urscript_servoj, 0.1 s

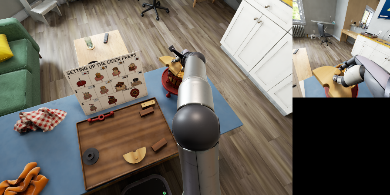R joints 143 -1 -35 86 63 -22 1, 626 -354 337, 49 32 -81, 53 -85 -1, 6, tips 13 26 105, 13 51 105, 6 38 53, -9 36 46. Torso joints 731. Base. Camera 208 -47 850, 46 -18 -87, -36 -93 0
servoj([2.5014, -0.0237, -0.6048, 1.5011, 1.1016, -0.3866, 0.0094])
rq_move(237)
set_thumb([0.013, 0.026, 0.105])
set_index([0.013, 0.051, 0.105])
set_middle([0.006, 0.038, 0.053])
set_ring([-0.009, 0.036, 0.046])
set_torso([0.731])
set_base([0.000, 0.000, 0.0000])

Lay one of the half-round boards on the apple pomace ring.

servoj([2.3249, 0.0042, -0.7848, 1.3077, 1.0821, -0.4486, 0.2325])
rq_move(255)
set_thumb([0.015, 0.038, 0.101])
set_index([0.015, 0.040, 0.102])
set_ring([-0.009, 0.037, 0.046])
set_base([0.000, 0.000, 0.0001])
